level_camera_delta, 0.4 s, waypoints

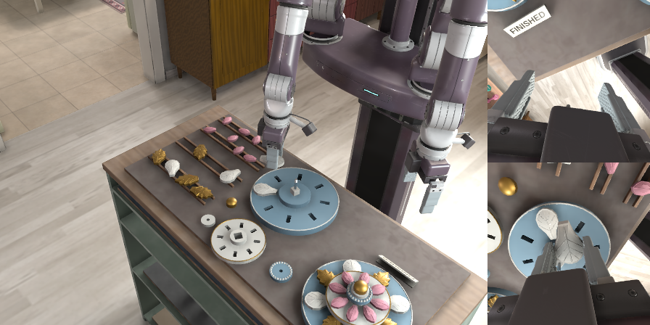R 82 841 977, -1 100 2, 31 -1 95, 40. L 404 794 802, 0 100 0, -12 0 99, 94. Base. Camera 1834, 0 66 75, 100 0 0

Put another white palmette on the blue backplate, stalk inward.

R585497453500497499495 L500500500 B500500500
